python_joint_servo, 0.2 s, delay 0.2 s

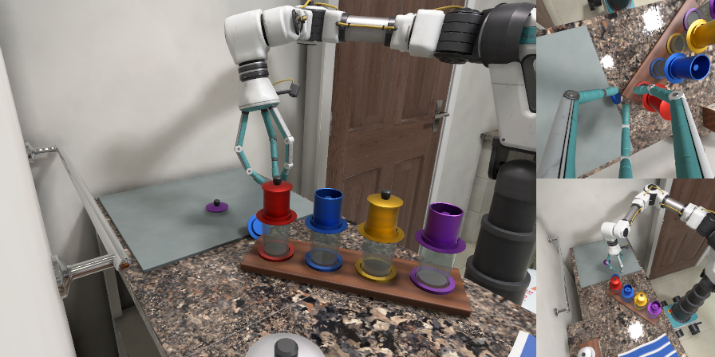R joints 102 63 -103 108 107 -78 0, 529 -284 1052, -5 25 -97, 74 66 13, 33, tips 0 -23 200, 20 11 199, -20 12 199. Torso joints 448. Base. Camera 942 273 1310, -55 -76 -35, -81 58 1
arm.servo_j([1.787, 1.099, -1.802, 1.889, 1.868, -1.363, 0.005])
arm.gripper.move(0.033)
arm.move_thumb(0.000, -0.023, 0.200)
arm.move_index(0.020, 0.011, 0.199)
arm.move_middle(-0.020, 0.012, 0.199)
torso.move(0.448)
base.move(0.000, 0.000, 0.000)

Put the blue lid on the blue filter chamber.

arm.servo_j([1.605, 1.118, -1.750, 1.543, 2.142, -1.285, -0.352])
arm.move_thumb(0.000, -0.023, 0.199)
arm.move_middle(-0.021, 0.012, 0.199)
